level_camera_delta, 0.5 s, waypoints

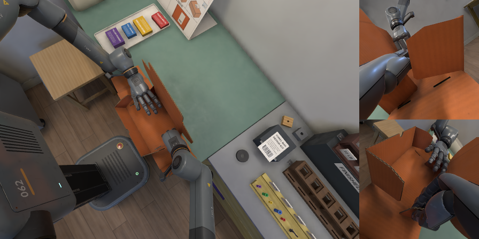R 12 764 84, 14 99 7, -49 1 87, 0, tips 16 35 122, 24 47 122, 6 53 125, -14 60 120. L -118 814 270, 26 88 -40, -51 47 72, 28, tips 58 -103 74, 33 -142 96, 6 -153 102, -22 -148 88. Base. Camera 1595, 5 97 23, 100 -6 0

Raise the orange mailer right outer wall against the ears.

R512502504499500500500t504525490i499489495m500487493r500497499 L498506501499500502499i500500500m500499500r501502505 B500500500
